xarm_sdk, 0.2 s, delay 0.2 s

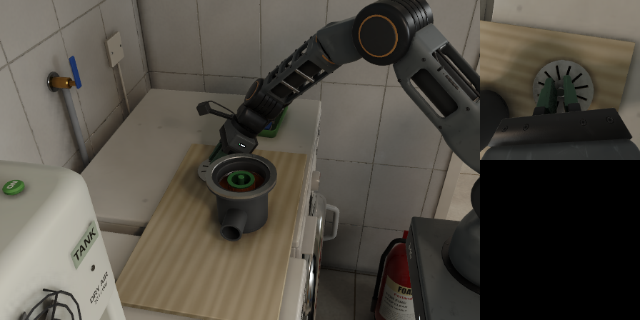R 598 -232 890, 56 20 -80, 32 -95 -1, 15. Base. Camera 359 606 1511, 18 -79 -58, -98 -19 -4
arm.set_servo_cartesian([598.0, -232.1, 890.5, -179.5, -36.5, 18.5])
arm.set_gripper_position(139)
base.move(0.0, 0.0, 0.0)

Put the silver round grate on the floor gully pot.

arm.set_servo_cartesian([597.6, -230.8, 940.9, -179.6, -36.5, 18.5])
arm.set_gripper_position(2)
